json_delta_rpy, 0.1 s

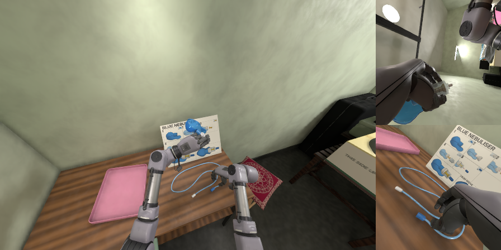R 615 -128 64, -10 10 -99, 72 70 -1, 25, tips 15 29 124, 22 69 125, 5 68 125, -11 40 66, -27 38 59. L 693 -27 331, 80 -57 -18, 30 63 -72, 28, tips 16 -27 123, 23 -70 125, 5 -69 124, -12 -43 56, -28 -40 51. Base. Head 6 40. Camera 245 9 793, 77 8 -64, 10 -99 0

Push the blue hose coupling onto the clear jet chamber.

{"right": {"position": {"x": -4.7, "y": 4.6, "z": -9.4}, "rotation": {"roll": 0.0, "pitch": 0.1, "yaw": -1.2}, "grip": 0.27, "index": {"index_x": -0.1, "index_y": 0.4, "index_z": -1.0}}, "left": {"grip": 0.14}}
